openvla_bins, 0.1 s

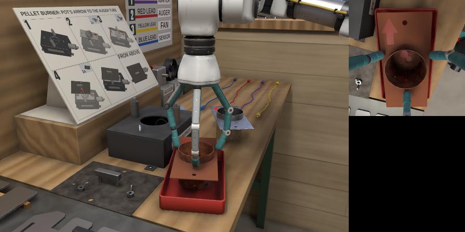R 48 71 665, 1 94 34, 79 20 -57, 91, tips 0 -53 199, 45 26 199, -45 26 200. Base. Camera 1236, 0 -94 -34

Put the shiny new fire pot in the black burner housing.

128 118 125 128 128 128 134 128 128 128 128 128 128 128 128 128 128 128 128
